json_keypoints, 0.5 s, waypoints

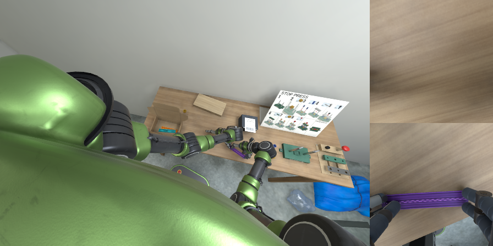R 454 -222 22, 0 -1 -100, -13 -99 1, 87, tips 0 -53 145, 12 51 147, -12 51 147. L 480 -48 -3, 0 0 -100, 14 99 0, 126, tips 0 103 127, 12 -103 128, -12 -103 128. Base. Camera 86 28 920, 38 21 -90, 48 -88 0
{"right": {"points": [454.4, -220.4, 141.8, 461.2, -169.2, 21.1, 447.0, -275.1, 22.6], "thumb": [0.0, -53.0, 145.5], "index": [11.5, 50.7, 146.5], "middle": [-11.5, 51.1, 147.1]}, "left": {"points": [479.4, -47.4, 116.5, 490.2, 24.6, -3.6, 469.0, -119.9, -3.4], "thumb": [0.0, 103.0, 126.7], "index": [11.5, -103.0, 128.0], "middle": [-11.5, -103.1, 127.9]}, "base": [0.0, 0.0, 0.000]}

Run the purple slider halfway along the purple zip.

{"right": {"points": [454.6, -221.1, 139.9, 461.0, -172.0, 19.0, 447.3, -274.6, 20.9], "thumb": [0.0, -49.9, 145.9], "index": [11.5, 51.1, 146.5], "middle": [-11.5, 51.4, 147.0]}, "left": {"points": [478.5, -47.0, 113.5, 489.3, 27.6, -5.1, 468.2, -117.0, -7.9], "thumb": [0.0, 102.9, 126.8], "index": [11.5, -100.6, 129.2], "middle": [-11.5, -99.7, 130.1]}, "base": [0.2, 0.0, 0.000]}
